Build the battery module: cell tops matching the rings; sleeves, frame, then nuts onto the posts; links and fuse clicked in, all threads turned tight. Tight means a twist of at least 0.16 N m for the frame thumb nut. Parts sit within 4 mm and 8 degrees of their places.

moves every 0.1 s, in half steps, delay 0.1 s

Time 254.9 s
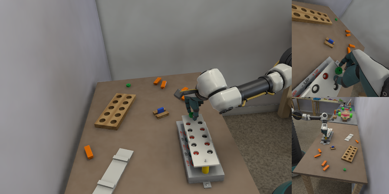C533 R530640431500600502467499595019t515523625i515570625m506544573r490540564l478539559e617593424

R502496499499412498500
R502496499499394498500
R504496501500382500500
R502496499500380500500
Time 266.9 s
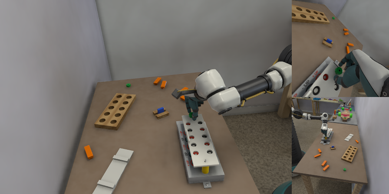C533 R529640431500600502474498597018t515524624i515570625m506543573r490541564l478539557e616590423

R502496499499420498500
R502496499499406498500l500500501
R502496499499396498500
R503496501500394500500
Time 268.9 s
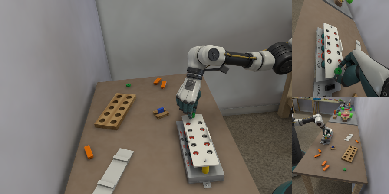C533 R530640431500600501444501417009t514528624i516561625m506543573r490541565l478539558e620602456

R503496501501570502500t508537483m500500497r500500497l501500498
R503496501501570502500t511536484m500500497l501500498
R503496501503568501500m500500497r500500497l500500498
R503496501503570501500t513536483m500500497r500500497l500500498
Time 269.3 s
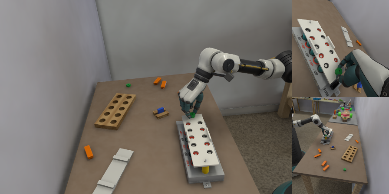C533 R530640431500600501413500451007t509530623i517560625m506544569r490540561l479539555e627610453

R503496501503570501500
R503496501501570502500t514536483m500500497r500501497l500501498
R504496501500570500500
R504496501500564500500
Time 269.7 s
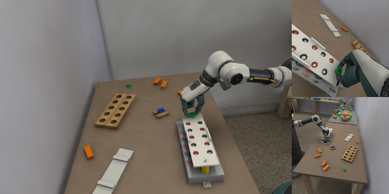C533 R530640431499600501400500496007t510530623i517560625m506544566r490540559l479540553e630612444

R504496499502544499500t514536483m500501498r500501499l500501499
hold
Rt519536483r500501499l500501499
hold
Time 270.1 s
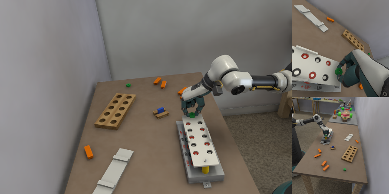C533 R529640431500600501403499526007t507530623i517560625m506544563r490542557l478541552e630611438

hold
Rt511520494i502481493
Rt499500500i500499500
Rt500498500i500502500
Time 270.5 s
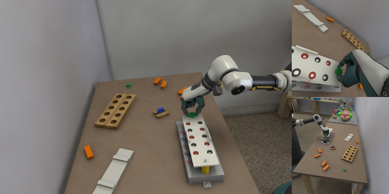C533 R529640431500600502403499526007t507530623i518561625m506545563r490542556l478542551e630611438

R504496501t500496500i499504500
Rt503493500i499507499m500499503r500499502l500499501
Rt506494501i498508500m500500506r500497503l501497503
R502496499500500500500t506497501i497506500m500498507r500499506l501498505
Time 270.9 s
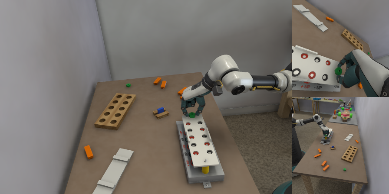C533 R530640431500600502404499527014t507526623i518566625m506544564r490542557l478541551e630611438

R501496497t505500501i498502500m500500506r500499504l500499503
Ri499499500m500500505r500499503l500500502
Rm500500502r500500502l500501503
R503496497500484500500t501500500m500500502r500500502
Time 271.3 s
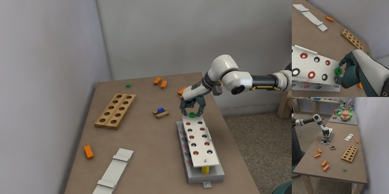C533 R530640431500600502404499527019t514523624i515571625m506543572r490540562l478539556e630611438

R504496499500454500500t501500500m500500502r500500502
R503496501500430500500t501505500i500495500r500500503l500499502
R503494501499420498500
R502494499499436498500i500495500
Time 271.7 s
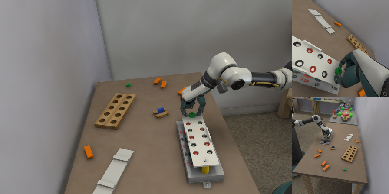C533 R530640431500600502400500502017t515524624i515569626m506543574r491539565l478540559e631612443

R501496497500466500500t500504500i500494500
Rt500504500i500495500
Rt500499500i501494500
R504498499498512501500t501508498i501492497m500500499r500501499
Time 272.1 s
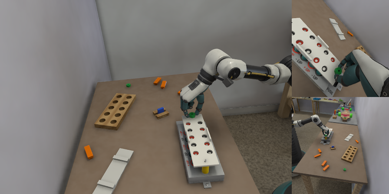C533 R530640431500600502404501473010t515528625i515564626m506543574r490540566l478539560e629611448

R502498499498532501500t503523492i504478491m500500497r500500498l501501498
R504498499500548500500t504536485i506467483r500500497
R504496499501556502500t505538482i507465481m500500497r500500497l501501497
R504496499501558502500t507538483i506464481m500500497r500500497
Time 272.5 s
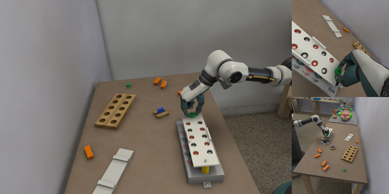C533 R530640431500600501400500490008t513530624i517561625m506543572r491540564l479540558e630612445

R502496499501558502500t510537483m500500497r500500497l500500498
R503496501503558501500t513537483m500500497r500500497l500500498
R505496503503558501500t516537482i506466481m500500497l500500498
R505496503502558499500t518538482m500500497r499500497l500501498
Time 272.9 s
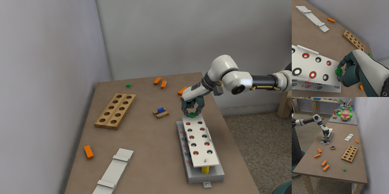C533 R529640431499600501404499529006t505531623i517560625m506543569r491540561l479540555e630611437

R506496504500558500500
R507494502500548500500t521537483m500500497r500501498l500501498
R508494504502528499500t524537482r500501498l500501498
hold
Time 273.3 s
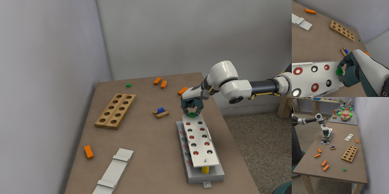C533 R529640431499600501420499561005t502532622i518559625m506544565r490540558l478541553e627607431

Rt525538481i505467482m500501499r500501499l500501498
hold
Rt518529489i503473487
Rt508510498i500491497l500500501
Rt500499500i500501500m500499501r500499500
Rt500497500i500503500
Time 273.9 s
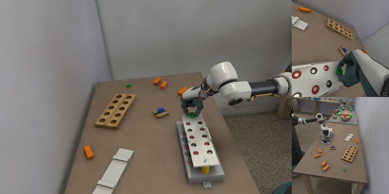C533 R529640431499600502423498564006t503531622i518561625m506544563r490541557l478542551e627607430

Rt500495500i499504500
Rt507491501i499509500m500500504r500499504l500499501
Rt509493502i497509500m500500506l501497503
Rt509497502i497506500m500500506r500500507l500499503
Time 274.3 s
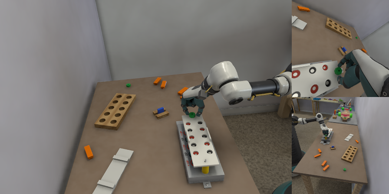C533 R530640431500600502423498564016t506524623i518568625m506543566r491540559l478541552e627607430

Rt506500501i498500500m500500506l501499505
R501496497l501499504
R501492497t502501500r500500502l501499504
R504482499m500500502r500500502l500500502
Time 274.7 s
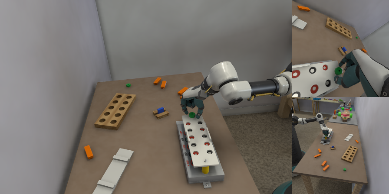C533 R530640431500600502423499564019t514523624i515570625m506543573r490540564l479539558e627607430

R503472501
R499466517500496500500t501500500l500500501
R493466538500492500500t501498500i500501500
R488472567500484500500
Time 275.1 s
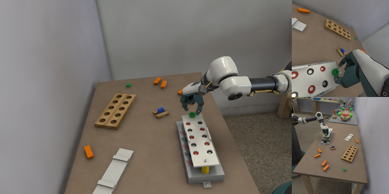C533 R529635433500600502422499563018t515524624i515570625m507543574r490540566l479539559e626606431

R484482589498480501500t500499500
R483488598498478501500
R484492589500478500500
R489492564500484500500
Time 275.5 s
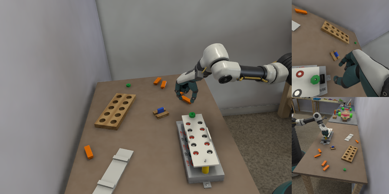C533 R526633450500600501415499552020t515522624i515571625m507543574r490540566l479539560e624607444

R494494542500490500500
R498494520
R500494506500498500500
R502496499
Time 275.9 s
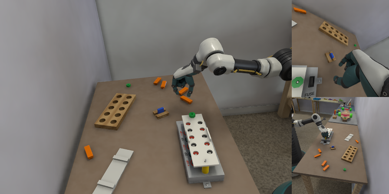C533 R524632458500600501412500547020t515522624i515571625m507543574r490540566l479539560e624606453

hold
hold
R504496499 B501498500
B505491500
B512481500
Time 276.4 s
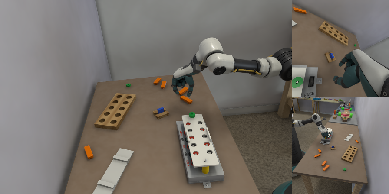C533 R524632458500600501411500546020t515522624i515571625m507543574r490540566l479539560e623606453

B518470500
B523461500
B528453500
B531448499
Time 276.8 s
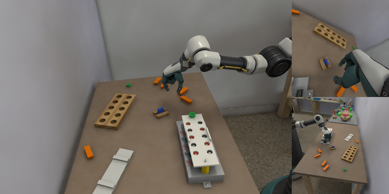C533 R512632467500600501411499546020t515522624i515571625m507543574r490540566l479539560e613606461

B533444499
B534442500
B535441500
B534443500
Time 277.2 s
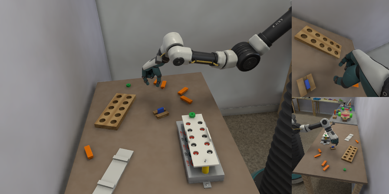C533 R490632485500600501412500547020t515522624i515571625m507543574r490540566l479539560e592606478

B532446499
B528453499
B524459500
B519468500
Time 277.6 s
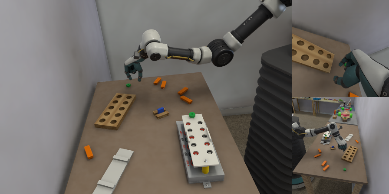C533 R470633501500600501412500547020t515522624i515571625m507543574r490540566l479539560e571607494

B513478500
B507488500
hold
hold
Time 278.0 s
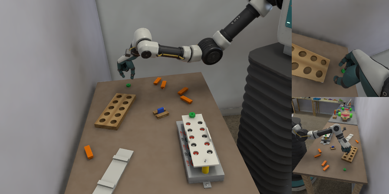C533 R462632506500600501412500547020t515522624i515571625m507543574r490540566l479539560e562607501

hold
hold
hold
hold
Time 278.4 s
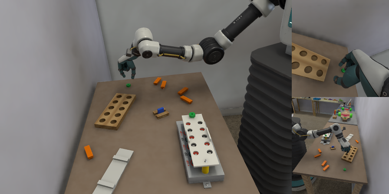C533 R463632506500600501412500547020t515522624i515571625m507543574r490540566l479539560e562606501

hold
hold
hold
hold
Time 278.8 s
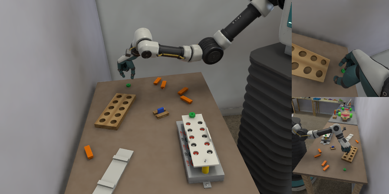C533 R462632506500600501412500547020t515522624i515571625m507543574r490540566l479539560e562606501

hold
R501504510500498500500
R497512522500494500500
R494526546500490500500
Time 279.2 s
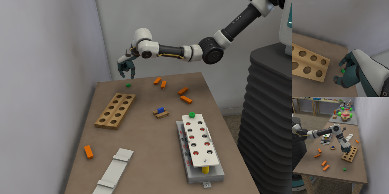C533 R462633507500600501411500546020t515522624i515571625m507543574r490540566l479539560e562606501

R490538562498486501500
R490550579498482501500
R486554582498480501500
R488554580501482502500
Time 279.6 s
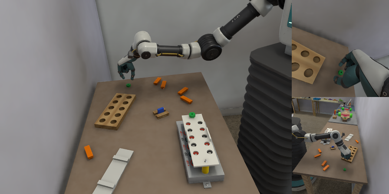C533 R460642520501600500407501536020t515522624i515571625m507543574r490540566l479539560e562606510

R489552571501484502500
R494542548501488502500
R498528528
R501514508
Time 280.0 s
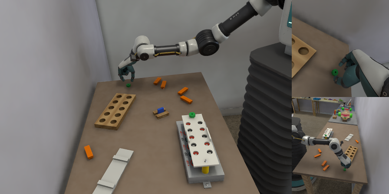C533 R458652532500600500404500527020t515522624i515571625m507543574r490540566l479539560e562603518

R503502501500500500500
hold
hold
hold
R502498499500496500500
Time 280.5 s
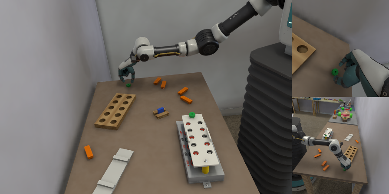C533 R457653533500600500404500527020t515522624i515571625m507543574r490540566l479539560e561603518

R502502499500492500500
R502512499501490502500
R504520499501490502500
R504524499500492500500
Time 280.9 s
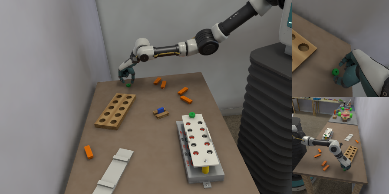C533 R457655533500600500402500522020t515522624i515571625m507543574r490540566l479539560e561602518

R504520499
R503512497
hold
R504496499
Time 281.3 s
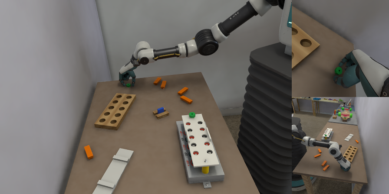C533 R457660533500600500402500519020t515522624i515571625m507543574r490540566l479539560e561602517

Rt500506500i499495500
hold
R502496499i500495500
Rt500505500i500494500
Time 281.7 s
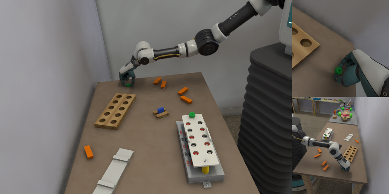C533 R457660533500600500402500519013t515527624i515567626m507543574r490540566l479539560e561602517

Rt500504500i501494500
Rt500504500i501494500
Rt501504499i501495499
R504498499t501510497i501490497m500500497r500500498l500500498
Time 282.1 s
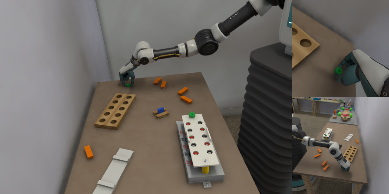C533 R457659533500600500402500519010t515529625i515564626m507543574r490540566l479539560e561602517

Rt502516495i502485495r500500497
Ri502485495m500500497l501500497
Rt502518495i503484495m500500497r500500497
Rm500500497r500500497l501501497
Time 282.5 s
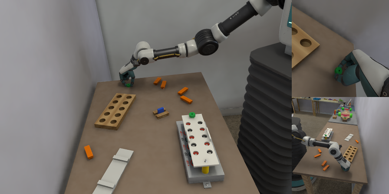C533 R457660533500600500402500519008t515530624i515563626m507543571r491540563l479539557e561602517

Rt501517495m500500497
Ri502483494m500500497r499500497l500500498
Rm500500497r499500497l500500498
hold
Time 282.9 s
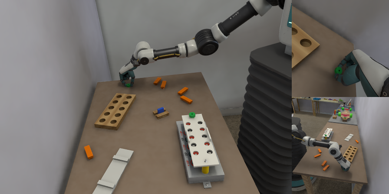C533 R457660533500600500402500519008t515530624i516563626m507544568r490540560l479540554e561602517

R505488496t502517495m500500497r500501498l500501498
R508476493500498500500
R519456479501494502500
R533436458501486502500m500501498r500501499l500501499
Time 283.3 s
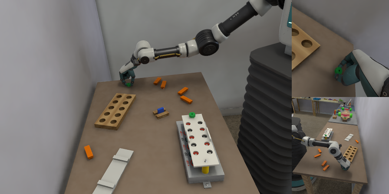C533 R458657532500600500402500518008t515530624i515563626m507544564r490541558l479541552e561603518

R548424439500480500500
R555418428500478500500
R557422423499478498500r500501499l500500499
R555426424499478498500
